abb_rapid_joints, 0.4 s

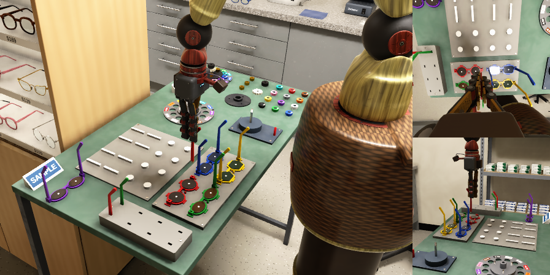R joints -2 15 30 113 0 22 27, 482 14 158, 1 0 -100, -42 -91 0, 3. Torso joints 418. Base. Camera 378 920 754, 6 -83 -55, -100 -9 3
MoveAbsJ [-1.7,15.0,29.8,112.5,-0.3,21.6,27.0], vmax, fine, tool0;
g_MoveTo 2.6;
Set_torso [418.4];
Set_base [0.0,0.0,0.0];

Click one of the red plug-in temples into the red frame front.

MoveAbsJ [-1.9,16.3,30.6,111.9,-0.6,20.0,27.3], vmax, fine, tool0;
g_MoveTo 0.0;
